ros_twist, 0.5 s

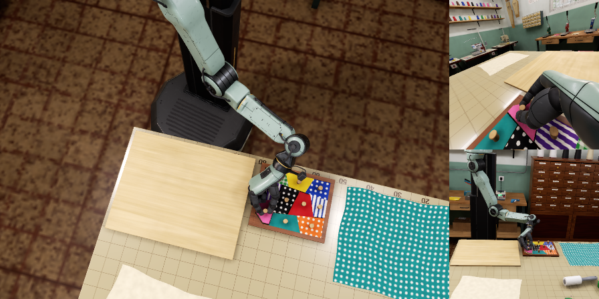R 446 517 38, 59 41 -70, 57 -82 0, 2, tips 20 39 148, 22 67 150, 8 53 84, -13 49 74. Camera 655 457 1411, -24 -11 -96, -45 90 1

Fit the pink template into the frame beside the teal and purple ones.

twist: {linear: {x: 0.000, y: 0.000, z: -0.013}, angular: {x: 0.00, y: 0.00, z: 0.00}}
gripper: {position: 0.000}
thumb: {thumb_x: 0.000, thumb_y: 0.000, thumb_z: 0.000}
index: {index_x: 0.000, index_y: 0.000, index_z: 0.000}
middle: {middle_x: 0.000, middle_y: 0.000, middle_z: 0.000}
ring: {ring_x: 0.000, ring_y: 0.000, ring_z: 0.000}
